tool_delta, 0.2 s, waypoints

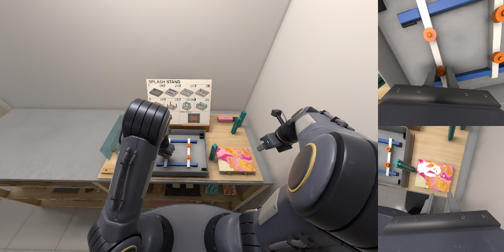R 330 471 309, -6 97 25, 97 0 26, 32. L -139 688 389, 0 100 1, 93 0 -36, 24. Base. Head 0 47. Camera 731, 0 73 68, 100 0 0

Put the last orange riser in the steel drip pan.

R515476514501495494518 L499500495500500500512 B500500500
